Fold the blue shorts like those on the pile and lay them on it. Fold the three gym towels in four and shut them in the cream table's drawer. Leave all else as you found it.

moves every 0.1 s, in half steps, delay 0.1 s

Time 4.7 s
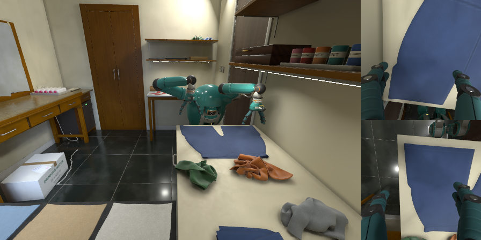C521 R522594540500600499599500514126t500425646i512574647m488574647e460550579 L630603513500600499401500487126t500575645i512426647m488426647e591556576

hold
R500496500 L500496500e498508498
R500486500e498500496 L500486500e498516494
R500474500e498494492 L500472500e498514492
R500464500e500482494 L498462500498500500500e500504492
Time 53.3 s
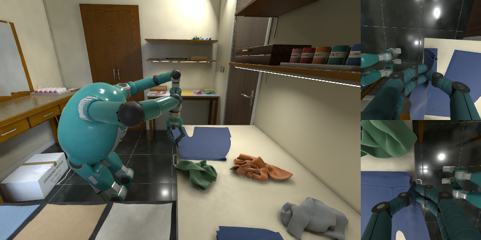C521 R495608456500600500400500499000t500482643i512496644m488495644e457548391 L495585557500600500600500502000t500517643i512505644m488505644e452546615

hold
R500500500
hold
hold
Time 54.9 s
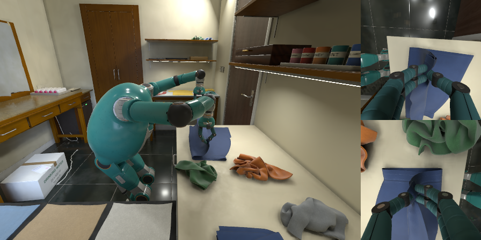C521 R538608457499600500400499499000t500482643i512496644m488495644e501548392 L539585558500600500600500502000t500517643i512505644m488505644e497546616

hold
hold
hold
hold
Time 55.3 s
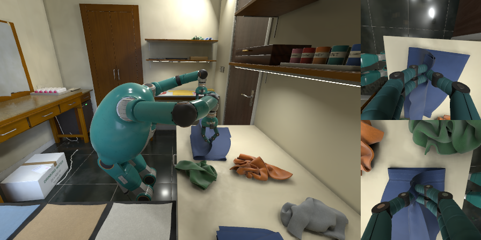C521 R542608457500600500400500499000t500482643i512496644m488495644e504548392 L543584558500600500600500502000t500517643i512505644m488505644e500546616

hold
hold
hold
hold
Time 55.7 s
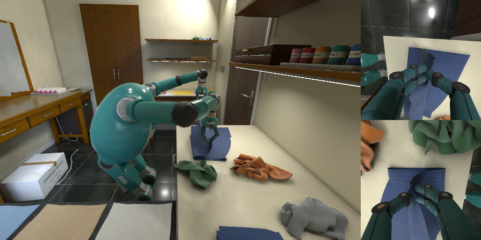C521 R542608457500600500400500499000t500482643i512496644m488495644e504548392 L543584558500600500600500502000t500517643i512505644m488505644e500546616

R506506499 L518512498
R511512495 L535526496
R513514493 L543532496
R513514495 L541528496
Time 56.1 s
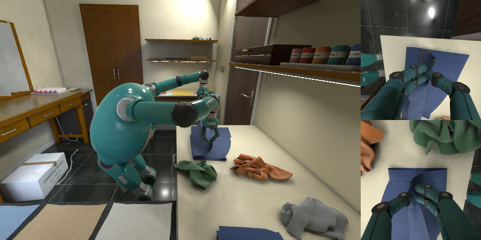C521 R543609456500600500400500499000t500482643i512496644m488495644e505549392 L547587557500600500600500502000t500517643i512505644m488505644e502548614

R511514495 L541528496
R511514495 L541530494
R513514495 L541530494
R513514495 L543528496
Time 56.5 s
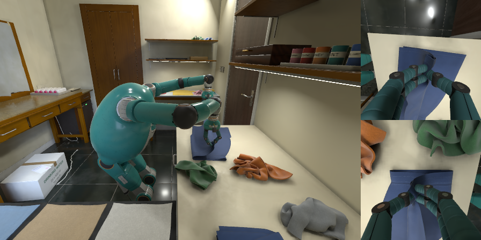C521 R546612455500600500400500499000t500482643i512496644m488495644e505550392 L556594556499600500600501502000t500517643i512505644m488505644e506552610

R513512493 L541528496
R511512493500500498500 L541530496
R511512495 L537532496
R510512497 L532532497
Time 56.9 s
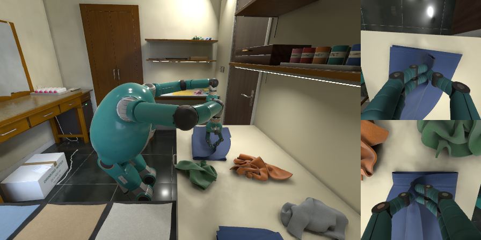C521 R549615454500600500400500498000t500482643i512496644m488495644e505552393 L565600555499600500600501502000t500517643i512505644m488505644e510555604

R508512499 L532532497
R508512497 L532534499
R508510497 L530534499
R508510497 L530534499
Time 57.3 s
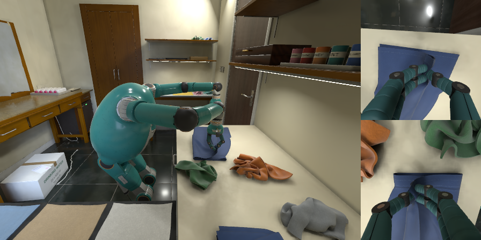C521 R551618453500600500400500499000t500482643i512496644m488495644e506553393 L573607554499600499600501502000t500517643i512505644m488505644e513559599

R508512497 L532534497e513508475
R508512497 L532534499
R508510499 L532532497
R508510499 L530532499
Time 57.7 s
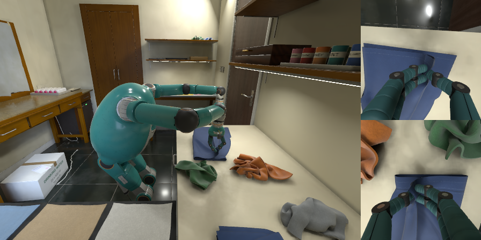C521 R553620453500600500400500498000t500482643i512496644m488495644e507555394 L580615554499600499600501502000t500517643i512505644m488505644e516561594

L518520500
R502502498 L506506501502500498500
hold
hold
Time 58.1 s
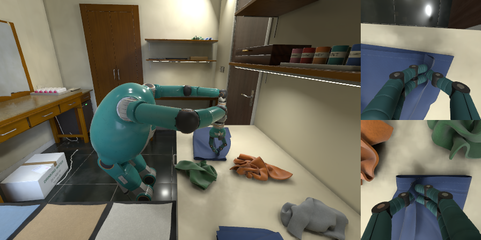C521 R554622453500600500400500498000t500482643i512496644m488495644e507556394 L584619553500600500600500502000t500517643i512505644m488505644e518564590

R502504498 L506506505
R506508499 L510514505
R508510499 L512518505
R508510497 L511518507500500500500
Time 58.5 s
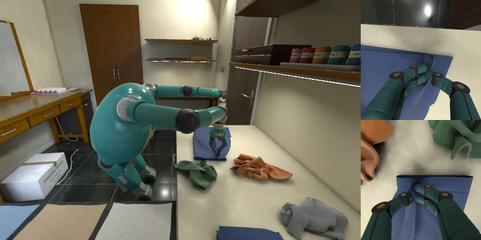C521 R554622453500600500400500498000t500482643i512496644m488495644e507556395 L584620554500600500600500502000t500517643i512505644m488505644e518564589

R508510497 L511518507
R506510497 L511516507
L508510505
R500504496
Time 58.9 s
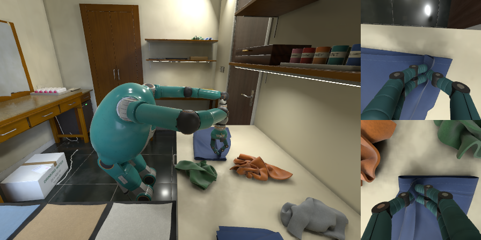C521 R556625453500600501400500498000t500482643i512496644m488495644e508557396 L587624555500600500600500501000t500517643i512505644m488505644e519566586

hold
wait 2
Rm500484490 Lt500478490i500516491m500515491
Rt500514494i500496496m500497496 Lt500487495i500503497m500502497
Rt500495500i500522502m500521502 Lt500506501i500478503m500479503
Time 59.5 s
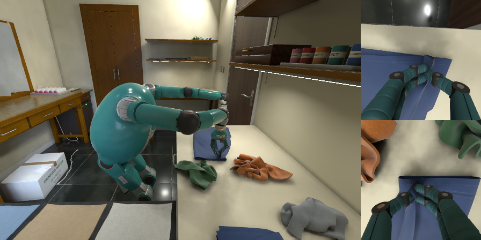C521 R557625453500600501400500498000t500482643i512496644m488495644e508558396 L587625555500600500600500501000t500517643i512505644m488505644e519566586

Rt500481502i500536503m500535503 Lt500520502i500465503m500466503
Rt500477503i500535503m500541503 Lt500524503i500459502m500461502
Ri500527501m500528501 Li500473500
Rt500493500i500514499 Lt500507500m500485499
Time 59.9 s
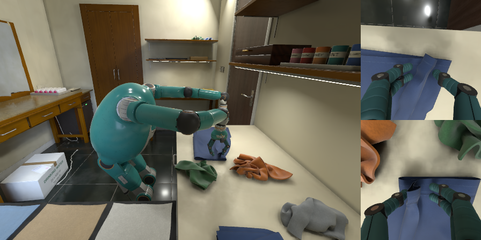C521 R556625452500600500400500498040t500467645i512525647m488524647e508558395 L587625555500600500600500502039t500532645i512476647m488476647e519566586

Ri500506499 L500500500
Rm500501500 Lm500499500
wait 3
R502498500
R506496501 L504498500
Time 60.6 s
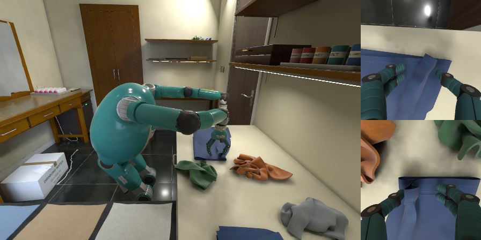C521 R556625452500600500400500499060t500460645i512538646m488538647e508558395 L587625555500600500600500502060t500539645i512462646m488462647e519566586

R510496501 L510496499
R510496501 L512494499
R512494499 L512494499
R514490499 L514490499501500494500
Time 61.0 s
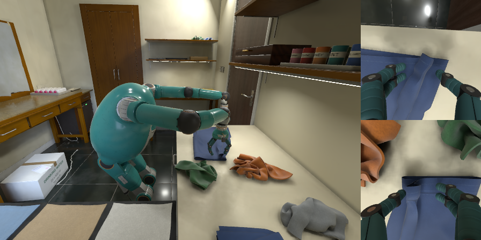C521 R558624452500600500400500498060t500460645i512538646m488538647e509557396 L589624555500600500600500502060t500539645i512462646m488462647e520566584

R516488500 L516488500499500486500
R520486500 L518486500500500484500
R520486500 L518488500502500484500
R520486500 L518486498502500484500
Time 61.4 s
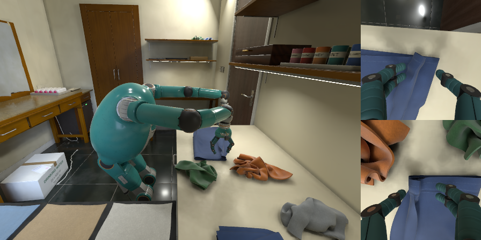C521 R562621452500600500400500499060t500460645i512538646m488538647e510557398 L593621555509600500600491502060t500539645i512462646m488462647e519565585

R518484500 L516484500499500486500
R510470501 L508470499499500492500
R504456500 L504456500
R500448498 L500448500
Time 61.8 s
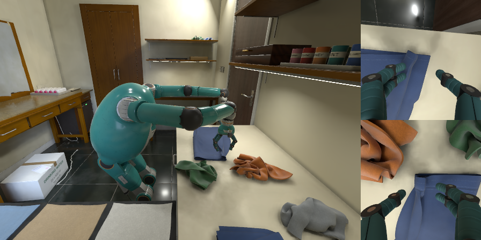C521 R565616452500600500400500498060t500460645i512538646m488538647e511555400 L596616555517598500598483502060t500539645i512462646m488462647e519563588

R500454500 L500452500
R500470502 L500472500
L500492500
hold
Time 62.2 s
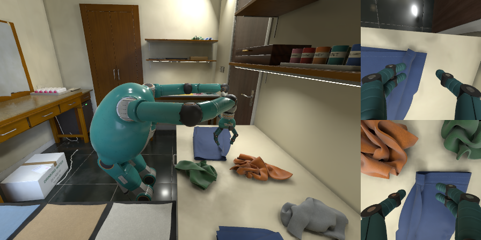C521 R565608452500600500400500498060t500460645i512538646m488538647e511551400 L596608555517598500598483502060t500539645i512462646m488462647e519559587

hold
R498504504502514498500t500496500i500504500m500504500 L492502495498490500500t500504500i500496500m500496500
R493506507502530496500t500488500i500513500m500513500 L485506492494478499500t500513500i500487500m500487500e492498517
R491508509502536496500t500480500i500521500m500521500 L481508492494474499500t500520500i500479500m500479500
R493508511504536496500t500477500i500523500m500523500 L481508492494474499500t500522500i500478500m500477499
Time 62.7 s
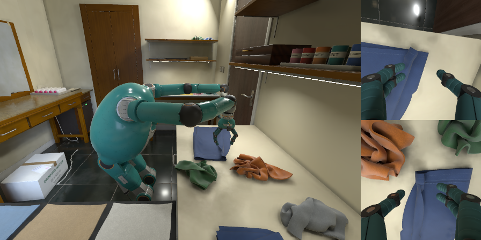C521 R565609453502600501400502509068t500456645i512542647m488542647e510551400 L594609554517598500598483510068t500543645i512458646m488458647e518559589

R493508511504534496500 L481510492494474499500i500484500m500484499
R493506511505534494500e495496491 L483508490492474499500t500510500i500491500
R491506511505534494500i500503500e495492493 L483506490492474499500
R491506511504536496500 L481506492494474499500
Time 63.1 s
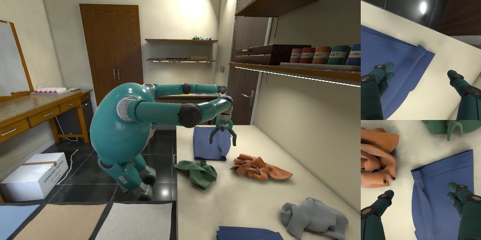C521 R563610456505600503405504532111t500435646i512563647m488563647e509551398 L591610552518598499595483527110t500564646i512437647m488437646e517560593

R493506509502536496500i500501500m500501500 L483504490494476499500t500499500
R491512509502534496500 L481512490494476499500t500499500
R493506511505534494500 L483506490492474499500
R493506511505536494500 L481506492492474499500
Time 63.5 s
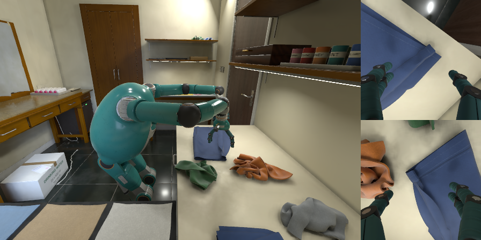C521 R561612458510599504419506559115t500434645i512565647m488565647e509551397 L587612550519598497586484548114t500566646i512434647m488435646e515561596

R491506511504534496500 L481508492494474499500
R491508511504534496500 L481508490494474499500
R493508509504536496500 L481508490494476499500
R493506511502536496500 L483506492494476499500
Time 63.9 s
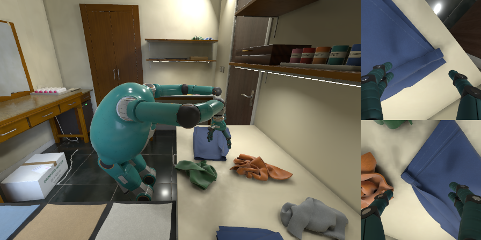C521 R560613461515599504438506578115t500433645i512565647m488565647e508552397 L582613548521598496575487565115t500566646i512434647m488435646e513563599

R493506511503534494500 L483506490492474499500
R493506511505534494500 L481508490492474499500
R491508511504534496500 L481508490494474499500e495500510
R491508511504534496500 L483506490494474499500
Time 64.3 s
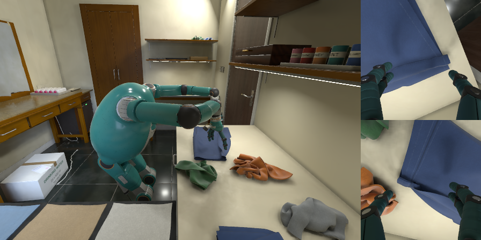C521 R558615463519598502458506591115t500433645i512565647m488565647e509552397 L579615546522597495563490577115t500566646i512434647m488435646e512564602

R493508511502536496500e505500507 L483506490492474499500
R493506511503536494500e505496509 L481508492492476499500
R493506513505534494500e505500509 L481508492494476499500
R493506511504534496500e507502511 L483504490494474499500
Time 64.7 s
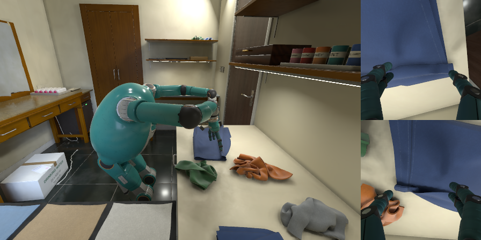C521 R557616465523597499487504599115t500433645i512565647m488565647e510553399 L574617544524597494544495590115t500566646i512434647m488435646e511565604

R493508509502530496500 L483508492494478501500
R495504512502524496500e507536507 L486504495496482500500
R495506510502520498500e506588505 L488506495496484500500
R496522502502514498500e500594502 L493520493
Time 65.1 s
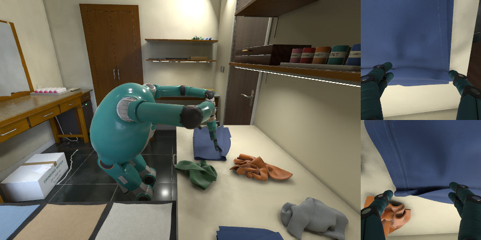C521 R556617467525597497508501600115t500433645i512565647m488565647e511556401 L571618542525597494530499595115t500566646i512434647m488435646e510566605

R500536498e496558502 L498534496
R500540500 L500542498500500500500
R502538500 L502540498
R508526499500502500500 L510524497
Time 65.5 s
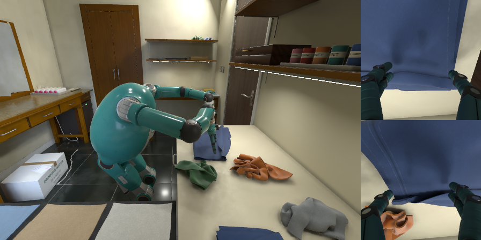C521 R555624468526597496516499599115t500433645i512565647m488565647e511570401 L570624541525597494525500597115t500566646i512434647m488435646e510569605

R516508498500506500500 L521508494
R520500498500506500500 L527500493
R520500498500506500500 L527500495
R520500498500506500500 L527500495
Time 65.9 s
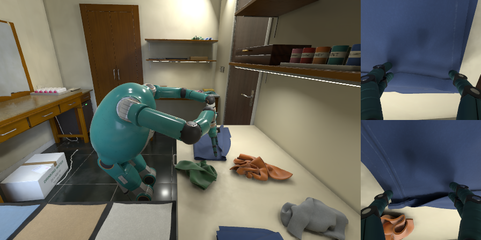C521 R558627468525597495519500598115t500433645i512565647m488565647e511572402 L574627540525597494525500597115t500566646i512434647m488435646e511571602

R520498498500506500500 L527498495
R520498498500506500500 L527498493
R520500498500506500500 L527500493
R520500498498508500500 L527500495
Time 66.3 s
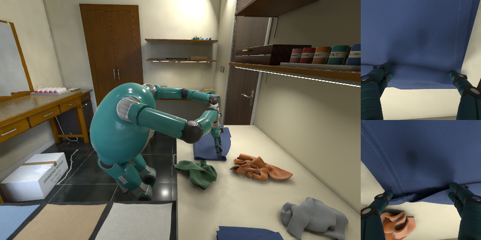C521 R562627467525597494524500597115t500433645i512565647m488565647e513572404 L580627539525597494525500597115t500566646i512434647m488435646e514571597

R520500498498508500500 L527500495
R520500498500506500500 L527500493
R520500498500506498500 L527500493
R520500498500506498500 L527498493
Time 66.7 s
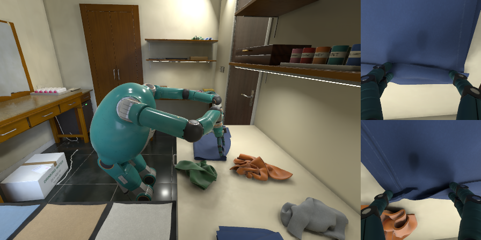C521 R567627467524597492529500596115t500433645i512565647m488565647e514572407 L586627537525597494525500597115t500566646i512434647m488435646e516572592

R520500498500506500500 L527500495
R520498498500506500500 L527500495
R520498498500506500500 L529498495
R520500498500508500500 L527498493
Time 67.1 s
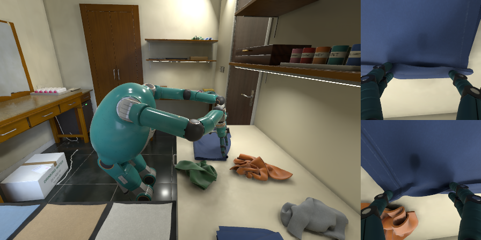C521 R571627466524597491533500594115t500433645i512565647m488565647e515572409 L591627536525597494525500597115t500566646i512434647m488435646e518572587

R520500498500508500500 L527500493
R520498498500506498500 L525498493
R518496498500506498500 L525496495
R516494498500506500500 L523496496
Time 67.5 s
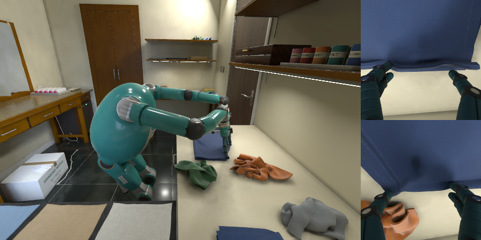C521 R575627466524597490538500592115t500433645i512565647m488565647e516572412 L597626535525597493525500597115t500566646i512434647m488435646e520571580

R516494498500506500500 L523494494
R518494500500506500500 L525492495
R516488500500506500500 L521488494
R504468498 L512470497
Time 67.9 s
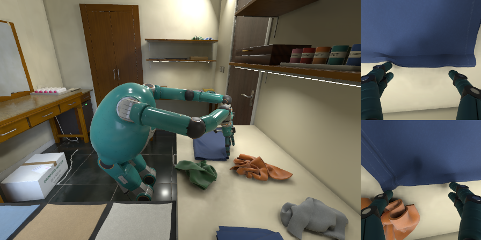C521 R579626465523597489542500591115t500433645i512565647m488565647e517571414 L602625534525597493525500597115t500566646i512434647m488435646e522570573

R492446499 L506446499
R486436499 L500436500
R486440499 L500438500e502462502
R492462499 L500462500
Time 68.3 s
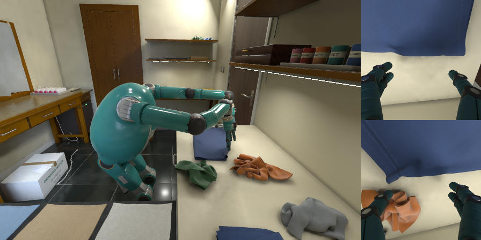C521 R578615465523597489544500590115t500433645i512565647m488565647e518566414 L604615533525597494525500597115t500566646i512434647m488435646e523565571

hold
hold
hold
R475500524502486498500t500505500i500496500m500497500 L476498497502490504500t500496500i500504500m500505500
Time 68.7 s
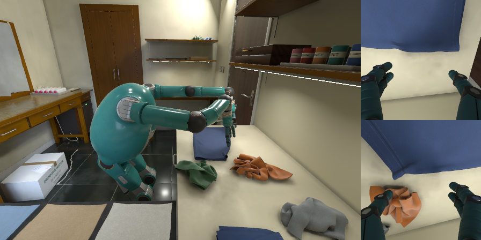C521 R577611465523597489544500590115t500433645i512565647m488565647e518564413 L604610533525597494525500597115t500566646i512434647m488435646e523561571

R449498545504474496500t500513500i500489500m500489500 L450498497503480510500t500488500i500512500m500513500
R440496550504470496500i500489500m500489500e494498485 L442498498503478512500i500512500m500513500
R440498550504470498500t500508500i500489500m500489500 L442496496503478512500t500491500i500512500m500513500
R440498552506468499500t500504500i500489500m500489500 L442496496505478513500t500495500i500512500m500513500
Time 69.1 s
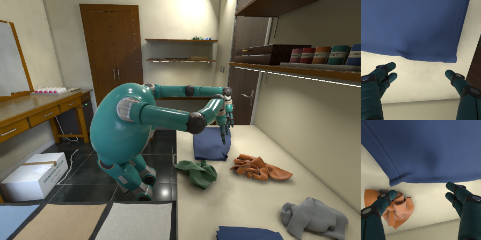C521 R569610473527596495530497595096t500444645i512557647m488557647e517565411 L595610533520598498514500599096t500557646i512444647m488445646e522561576

R442500552506468499500t500504500i500489500m500489500 L442500496504478515500t500496500i500512500m500513500
R442496550506470499500t500505500i500488500m500489500 L442498496503478514500t500494500i500512500m500513500
R442496550506470499500t500507500i500488500m500489500 L442496496503478512500t500492500i500512500m500512500
R442498550506470497500t500508500i500488500m500488500 L444496498505478513500t500491500i500512500m500512500
